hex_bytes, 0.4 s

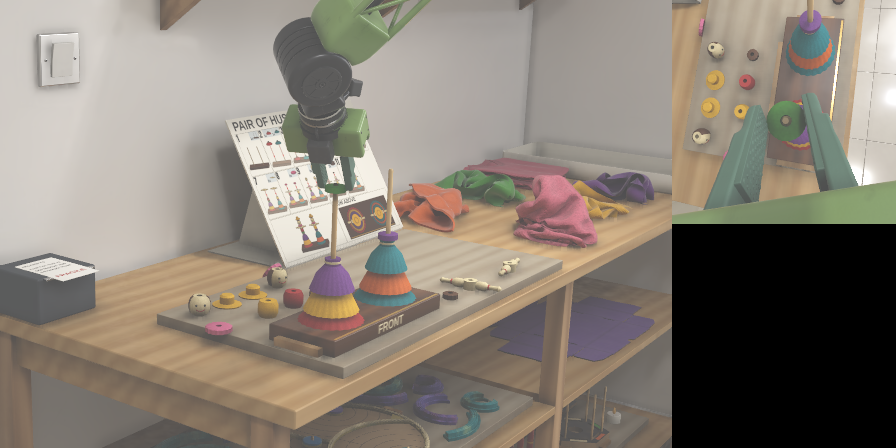R 13 340 1611, 16 80 58, 96 0 -27, 31. Camera 1389, 1 24 97, 100 -3 0

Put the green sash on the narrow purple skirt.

6AC7FC9C0800800800C4C
